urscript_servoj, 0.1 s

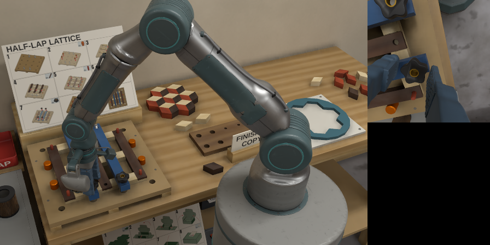R joints -57 40 108 0 31 -2, 319 442 99, 1 0 -100, -86 51 0, 47. Torso joints 298. Base. Camera -655 604 1077, 72 -34 -60, -41 -91 2
servoj([-0.9943, 0.7045, 1.8854, -0.0075, 0.5441, -0.0312])
rq_move(121)
set_torso([0.298])
set_base([0.000, 0.000, 0.0000])

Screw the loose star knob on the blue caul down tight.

servoj([-0.9889, 0.6946, 1.9101, -0.0072, 0.5379, -0.5165])
set_base([0.000, 0.000, 0.0002])
